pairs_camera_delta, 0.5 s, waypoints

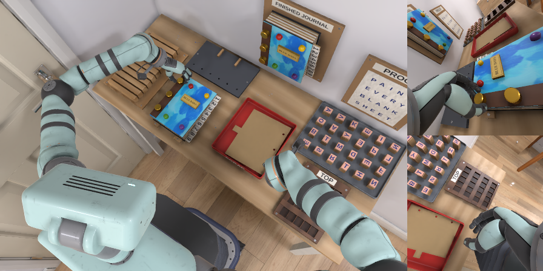R 180 96 875, -29 -28 91, 47 79 39, 20, tips 13 23 104, 20 56 105, 5 56 105. L -85 -200 1132, 11 37 92, -99 -2 12, 25, tips 14 -20 104, 20 -58 105, 6 -58 105. Base. Camera 1029, -12 -36 -92

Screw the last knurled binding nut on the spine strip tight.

R: position x=+0 y=+0 z=+0 grip=+1 thumb thumb_x=+0 thumb_y=-1 thumb_z=+0 index index_x=+0 index_y=+0 index_z=+0 middle middle_x=+0 middle_y=+1 middle_z=+0 | L: position x=+1 y=+1 z=+0 rotation rx=-7.5 ry=-22.4 rz=-58.3 grip=+1 thumb thumb_x=-1 thumb_y=+1 thumb_z=+0 index index_x=+0 index_y=+0 index_z=+0 middle middle_x=+0 middle_y=-1 middle_z=+0 | base forward=+0 left=+0 turn_left=+0.0
